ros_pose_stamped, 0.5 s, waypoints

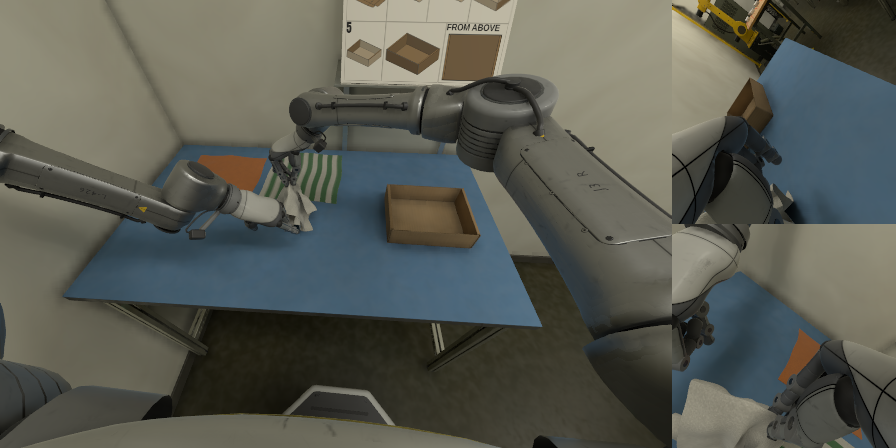R 663 186 956, 0 0 -100, 0 100 0, 0, tips 17 42 136, 25 56 136, 6 55 137, -11 52 131. L 523 204 904, 33 0 -95, -5 100 -1, 66, tips 9 5 134, 16 -107 136, 6 -47 80, -11 -43 71. Base. Head 5 50. Camera 133 9 1415, 64 5 -77, 9 -100 0
right_pose: {position: {x: 0.6632, y: 0.1862, z: 0.9559}, orientation: {x: -0.001, y: 1.000, z: 0.001, w: 0.001}}
right_gripper: {position: 0.0000}
right_thumb: {thumb_x: 0.0170, thumb_y: 0.0420, thumb_z: 0.1357}
right_index: {index_x: 0.0250, index_y: 0.0562, index_z: 0.1363}
right_middle: {middle_x: 0.0056, middle_y: 0.0554, middle_z: 0.1369}
right_ring: {ring_x: -0.0113, ring_y: 0.0517, ring_z: 0.1313}
left_pose: {position: {x: 0.5231, y: 0.2036, z: 0.9037}, orientation: {x: -0.024, y: 0.986, z: -0.003, w: 0.166}}
left_gripper: {position: 0.0661}
left_thumb: {thumb_x: 0.0094, thumb_y: 0.0054, thumb_z: 0.1341}
left_index: {index_x: 0.0162, index_y: -0.1069, index_z: 0.1358}
left_middle: {middle_x: 0.0064, middle_y: -0.0470, middle_z: 0.0803}
left_ring: {ring_x: -0.0108, ring_y: -0.0433, ring_z: 0.0715}
base: {forward: 0.0000, left: 0.0000, turn_left: 0.000}
head: {pan: 0.086, tilt: 0.871}

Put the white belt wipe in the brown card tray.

right_pose: {position: {x: 0.6631, y: 0.1862, z: 0.9561}, orientation: {x: -0.001, y: 1.000, z: 0.001, w: 0.001}}
right_gripper: {position: 0.0002}
right_thumb: {thumb_x: 0.0200, thumb_y: 0.0697, thumb_z: 0.1245}
right_index: {index_x: 0.0215, index_y: 0.0408, index_z: 0.1300}
right_middle: {middle_x: 0.0060, middle_y: 0.0453, middle_z: 0.1320}
right_ring: {ring_x: -0.0113, ring_y: 0.0521, ring_z: 0.1312}
left_pose: {position: {x: 0.5272, y: 0.1852, z: 0.9028}, orientation: {x: -0.057, y: 0.965, z: 0.018, w: 0.255}}
left_gripper: {position: 0.0383}
left_thumb: {thumb_x: 0.0130, thumb_y: -0.0142, thumb_z: 0.1340}
left_index: {index_x: 0.0162, index_y: -0.0870, index_z: 0.1358}
left_middle: {middle_x: 0.0062, middle_y: -0.0474, middle_z: 0.0802}
left_ring: {ring_x: -0.0109, ring_y: -0.0434, ring_z: 0.0710}
base: {forward: 0.0001, left: 0.0002, turn_left: 0.001}
